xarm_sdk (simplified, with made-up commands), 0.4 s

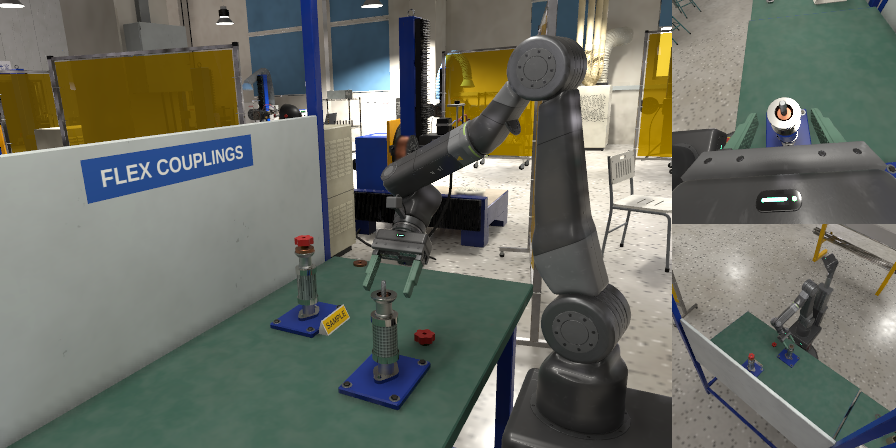R 410 56 198, 1 76 -64, 100 -1 0, 76. Base. Camera 11 912 580, 50 -83 -26, -86 -50 -5
arm.set_servo_cartesian([410.5, 56.3, 198.1, 179.9, -49.9, 89.6])
arm.set_gripper_position(589)
base.move(0.0, 0.0, 0.0)

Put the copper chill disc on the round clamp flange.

arm.set_servo_cartesian([427.0, -31.3, 204.8, 179.9, -50.0, 85.1])
arm.set_gripper_position(566)
base.move(-0.1, -0.1, 0.0)
